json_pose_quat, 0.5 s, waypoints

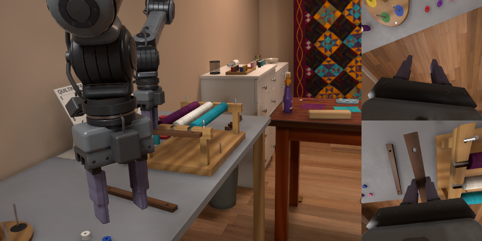R 90 -125 966, 1 0 -100, -47 -88 0, 23. L 129 448 1023, 0 0 -100, -87 -50 0, 48. Base. Camera 70 905 1262, -7 -96 -26, -99 8 -6
{"right": {"position": [0.090, -0.125, 0.966], "rotation": [0.000, -0.971, 0.240, -0.006], "gripper": 0.023}, "left": {"position": [0.129, 0.448, 1.023], "rotation": [0.000, 0.865, -0.502, 0.001], "gripper": 0.048}, "base": [0.000, 0.000, 0.000]}

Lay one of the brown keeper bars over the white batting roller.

{"right": {"position": [0.050, -0.203, 1.005], "rotation": [-0.001, -0.965, 0.261, -0.003], "gripper": 0.000}, "left": {"rotation": [-0.001, 0.865, -0.502, 0.000]}}
